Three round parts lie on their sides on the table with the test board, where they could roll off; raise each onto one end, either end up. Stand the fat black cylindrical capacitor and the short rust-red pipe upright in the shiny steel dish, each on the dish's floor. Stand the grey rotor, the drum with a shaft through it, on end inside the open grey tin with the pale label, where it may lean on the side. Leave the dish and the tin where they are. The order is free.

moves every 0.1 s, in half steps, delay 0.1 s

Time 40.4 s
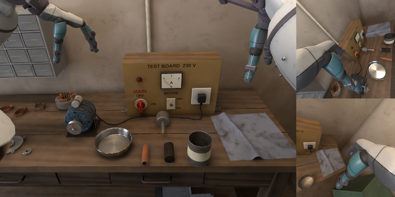C532 R574564387500600501572500569119t521486652i530630654m506630655e573565269 L434564430500600501427500432119t521514652i530370654m506370654e321576418

hold
R493506502500494500500t500503501i500497501m500496500
R482516504500486500500t500507501i500493501m500493500
R471526504500476500500t500510501i500490501m500490500
R462534505500468500500t500510500i500490500m500490500
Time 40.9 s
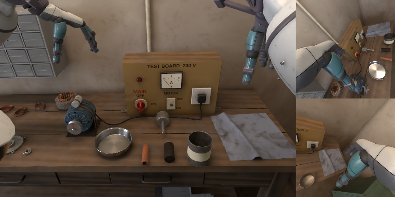C532 R571566388500600501567500574112t521492653i530623655m506625654e574566268 L434564430500600501427500432119t521514652i530370654m506370654e321576418

R455538506500464500500t500510500i500491500m500490500
R454538508499464502500t500510500i500491500m500490500
R454540508499464502500t500510500i500490500m500489500
R454540508499464502500t500511500i500490500m500489500e503530497
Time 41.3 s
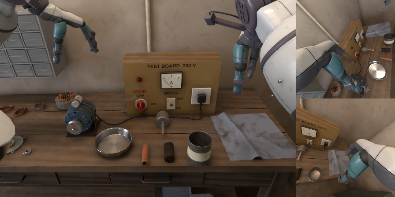C532 R562574389500600500545500589085t521505653i530611655m506611654e575573267 L434564430500600501427500432119t521514652i530370654m506370654e321576418

R454540508499464502500t500511500i500490500m500489500e503530499
R452538508501464503500t500510500i500490500m500489500e502532501
R452540508501464503500t500510500i500489500m500489500e500534504
R454540508500462500500t500509500i500489500m500490500e500532506
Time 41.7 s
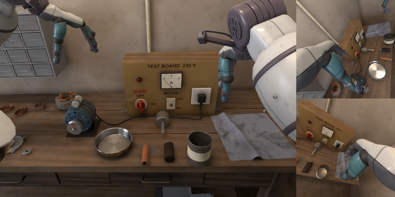C532 R551583391500600500520500598058t521518653i530597655m506597655e575580267 L434564430500600501427500432119t521514652i530370654m506370654e321576418

R454542508500462500500t500508500i500494500m500495500e498532510
R454540508499464502500t500502500i500497500m500497500e497532507
R452538508499464502500t500503500
R453540506499464502500t500504499i500495499m500497499
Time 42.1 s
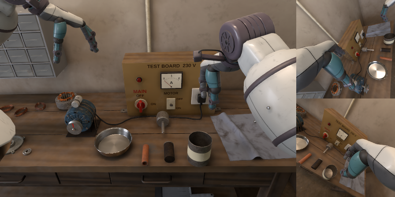C532 R541592392500600500492500600043t521526653i530589655m506589655e575587269 L434564430500600501427500432119t521514652i530370654m506370654e321576418

R452542508499464502500t500501500i500499500m500499500
R454540508499464502500i500501500
R452540508500464500500t500499500
R452542508500464500500
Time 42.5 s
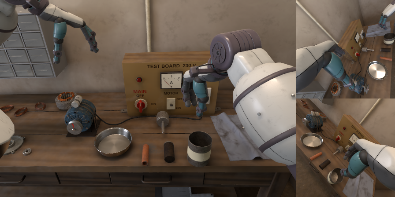C532 R531600394500600500465500594040t521527653i530588655m506588654e574594273 L434564430500600501427500432119t521514652i530370654m506370654e321575418

R450540509499464502500
R450542509499464502500
R452542508499464502500e487526529
R452542508500464500500e486524531
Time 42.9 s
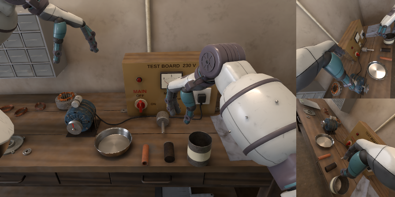C532 R520609396500600500441500581040t521528653i530588655m506588654e571601279 L434564430500600501427500432119t521514652i530370654m506370654e321575418

R452540508500464500500e485522535
R448542508500462500500
R448544508499464502500
R450544509499464502500
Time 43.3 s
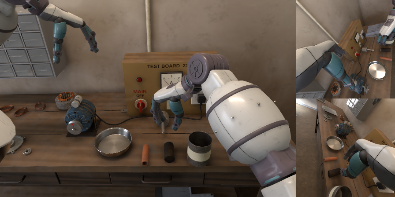C532 R509618397500600500421500561040t521528653i530588655m506588654e568606286 L434564430500600501427500432119t521514652i530370654m506370654e322576418

R452542510500464500500
R450542507498464499500
R450542507498464499500
R455546506500464500500
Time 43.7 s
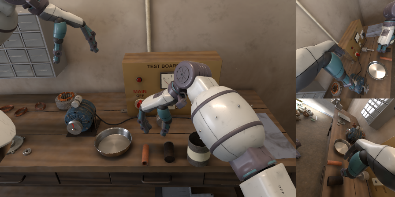C532 R499628399500600500407500538040t521528653i530588655m506588654e562612294 L434564430500600501427500432119t522514652i530370654m506370654e322576418

R466552506500464500500
R480558503500464500500e477520526
R489554502500470500500
R496544500500480500500
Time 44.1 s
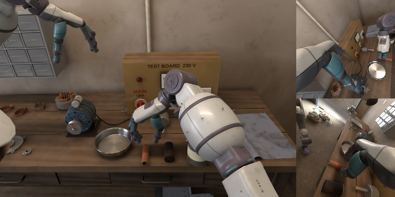C532 R492639400500600500401500512040t521528653i530588655m506588654e557617302 L434564430500600501427500432119t521514652i530370654m506370654e322576418

R500526500500488500500
R500512500500494500500
R500504500
R500502500
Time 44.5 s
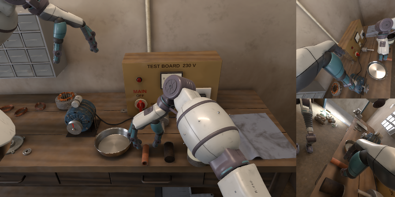C532 R492644400500600500400500504040t521528653i530588655m506588654e555620303 L434564430500600501427500432119t521514652i530370654m506370654e321576418

R500500500498500499500
R500500500
hold
R502504501
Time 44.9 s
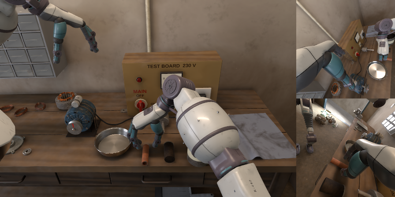C532 R492644400500600500400500503040t521528653i530588655m506588654e554620304 L434564430500600501427500432119t521514652i530370654m506370654e321576418

R500508500
R500512500
R500512500500498500500
R499512502
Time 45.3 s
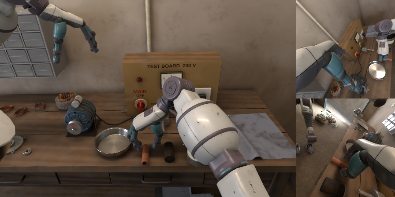C532 R492646400500600500400500503040t521528653i530588655m506588654e554621303 L434564430500600501427500432119t521514652i530370654m506370654e321576418

R499512502
R500510500
R500510500
R500510500
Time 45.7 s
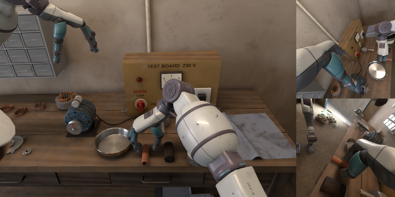C532 R492649400500600499400500503040t521528653i530588655m506588654e554622303 L434564430500600501427500432119t521514652i530370654m506370654e321576418

R500510500
R502508501
R502510501
R501510498
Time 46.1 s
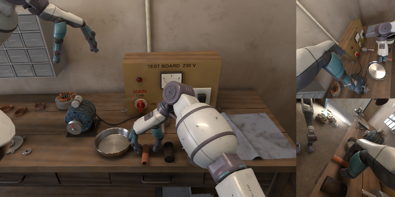C532 R492651401500600500400500503040t521528653i530588655m506588654e553623303 L434564430500600501427500432119t521514652i530370654m506370654e321576418

R501510498
R500510500
R500510500
R500510500
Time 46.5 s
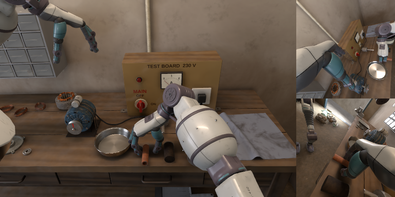C532 R492653400500600500400500503040t521528653i530588655m506588654e553625303 L434564430500600501427500432119t521514652i530370654m506370654e321576418

R502510501
R500500500
hold
hold
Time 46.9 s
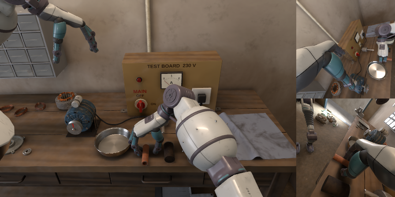C532 R492653400500600499400500503040t521528653i530588655m506588654e553625302 L434564430500600501427500432119t522514652i530370654m506370654e321576418

hold
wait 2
Rt500502500i500497500m500498500
R502500501t500504500i500495500m500495500
Rt500504500i500494500m500495500
